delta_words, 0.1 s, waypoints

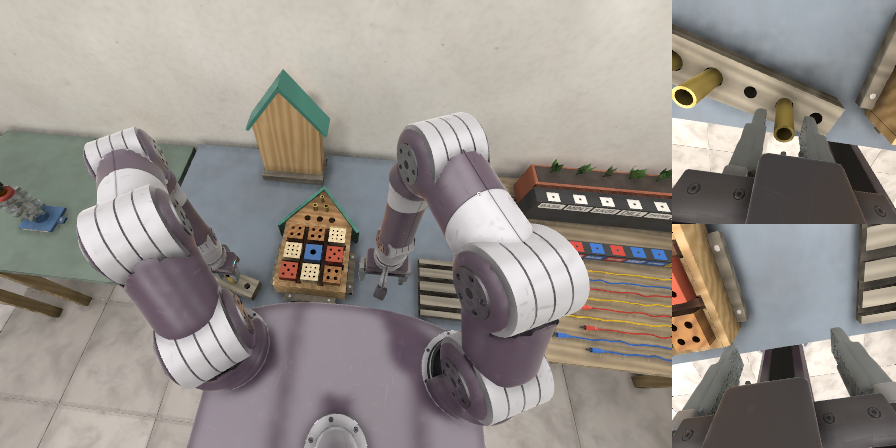R 121 783 279, 0 100 0, 99 0 -11, 94. L -311 852 308, 0 100 -1, 99 0 -12, 37. Base. Camera 1761, 0 87 49, 100 0 0

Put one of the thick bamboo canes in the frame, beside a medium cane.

R right 0 tipaway 0 L close 37 B500500500
